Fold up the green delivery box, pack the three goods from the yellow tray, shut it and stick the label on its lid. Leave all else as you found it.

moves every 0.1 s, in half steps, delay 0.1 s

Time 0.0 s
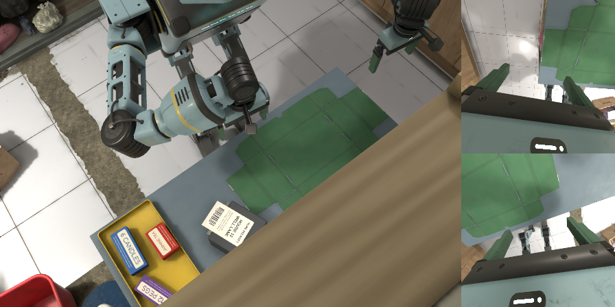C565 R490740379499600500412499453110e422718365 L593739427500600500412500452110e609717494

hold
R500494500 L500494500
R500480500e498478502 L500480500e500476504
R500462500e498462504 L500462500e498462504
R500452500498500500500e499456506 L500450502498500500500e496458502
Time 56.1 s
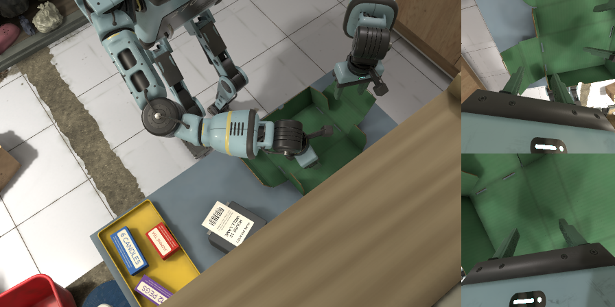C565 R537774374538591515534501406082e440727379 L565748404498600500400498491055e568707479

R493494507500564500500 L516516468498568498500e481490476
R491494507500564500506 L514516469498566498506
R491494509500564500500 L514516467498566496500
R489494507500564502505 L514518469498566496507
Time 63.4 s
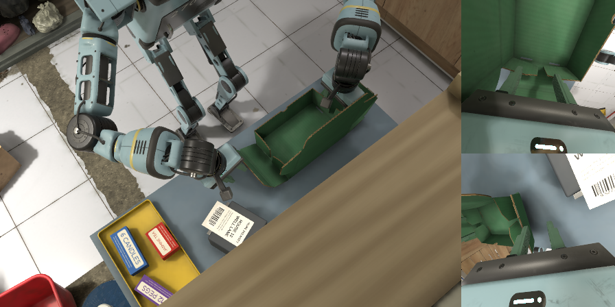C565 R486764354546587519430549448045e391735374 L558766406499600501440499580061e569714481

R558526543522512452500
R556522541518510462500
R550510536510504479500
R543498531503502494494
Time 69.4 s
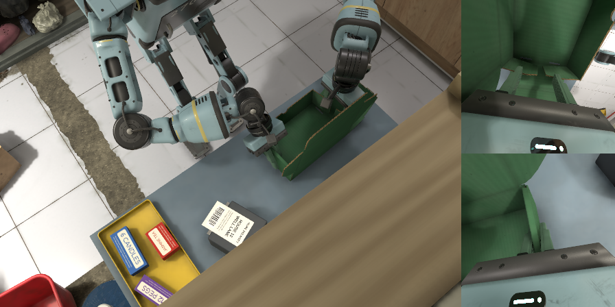C565 R515779367536581454421500438010e420740377 L558766406499600501440499580061e569714481

R502538496
hold
hold
R503528494
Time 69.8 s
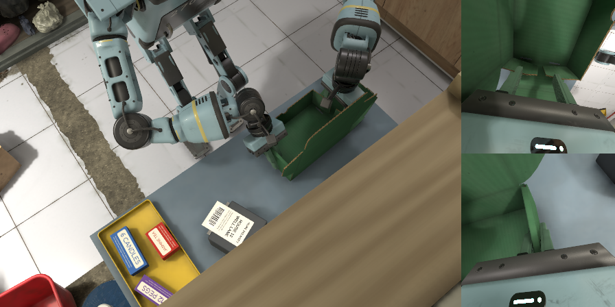C565 R515780367536581454421500439010e421740378 L558766406499600501440499580061e569714481

R503520494
R503512494
R503506494494500497490
R503504494
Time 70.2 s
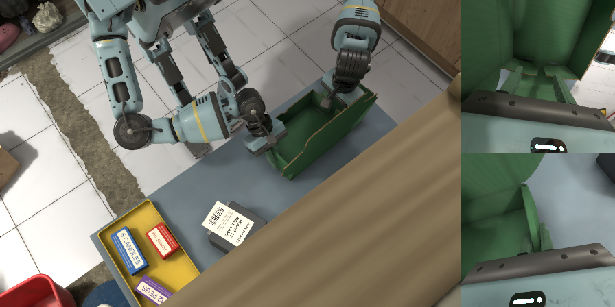C565 R515779367536581454421500439010e420740377 L558766406499600501440499580061e569714481

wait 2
R501508494
R501512494
R501520494
R501526494
R501532494494502499508
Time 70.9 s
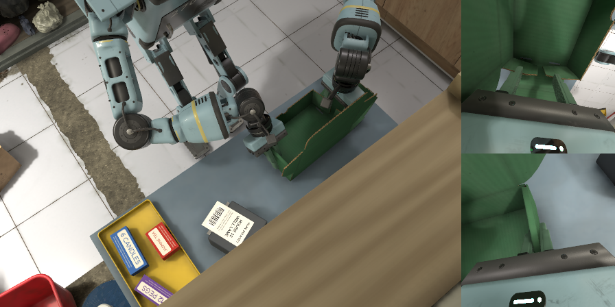C565 R515779367536581454421500438009e420740378 L558766406499600501440499580061e569714481

R501534494
hold
hold
hold
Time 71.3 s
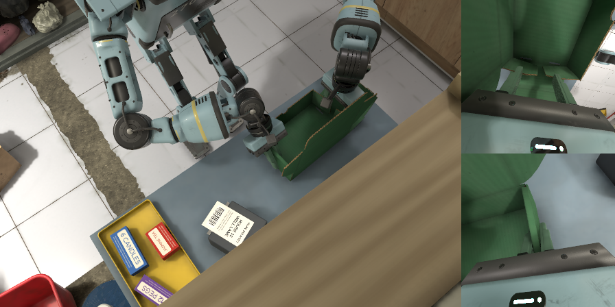C565 R515779367536581454421500438010e420740378 L558766406499600501440499580061e569714481

hold
hold
hold
hold
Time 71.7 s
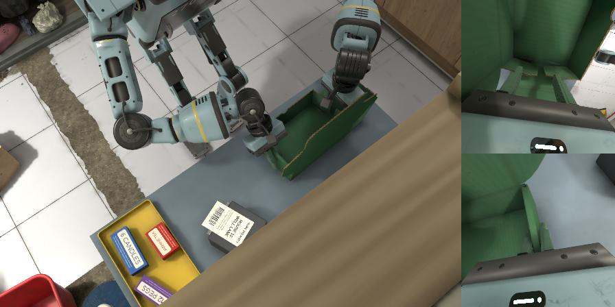C565 R515779367536581454421500438010e420740378 L558766406499600501440499580061e569714481

hold
hold
hold
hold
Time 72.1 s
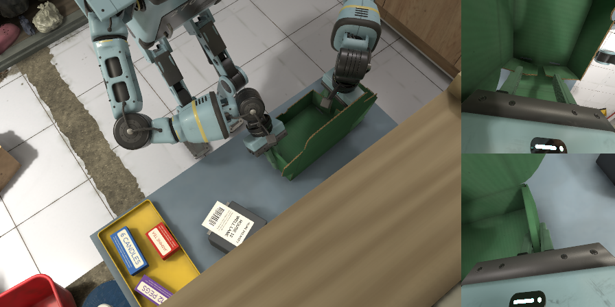C565 R515780367536581454421500438010e420740378 L558766406499600501440499580061e569714481

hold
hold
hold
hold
